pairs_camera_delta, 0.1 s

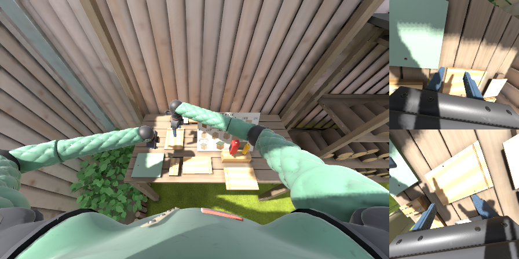R -127 10 953, -6 73 68, 25 -65 71, 85. L -264 97 895, 0 35 94, 0 -94 35, 45. Base. Head 0 52. Camera 1643, 0 -61 -79

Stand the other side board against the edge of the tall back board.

R: position x=-23 y=-34 z=+30 rotation rx=-2.1 ry=-5.4 rz=-7.9 | L: position x=+35 y=-6 z=+5 rotation rx=+2.9 ry=+0.0 rz=+0.0 | base forward=+0 left=+0 turn_left=+0.0
